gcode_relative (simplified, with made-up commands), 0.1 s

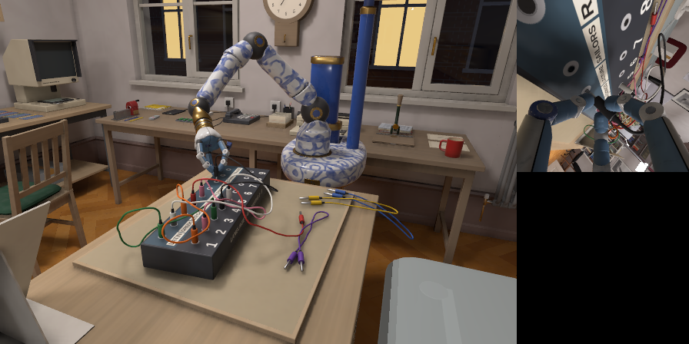R 533 -206 111, 62 53 -58, 45 37 81, 15, tips 0 -21 146, 11 5 145, -13 5 146. Base. Camera 1405 236 478, -88 -31 -36, -33 94 1

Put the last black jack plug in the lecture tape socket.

G91 G1 X0.0 Y-0.1 Z-2.4 A-0.2 B0.1 C0.0 S0.3
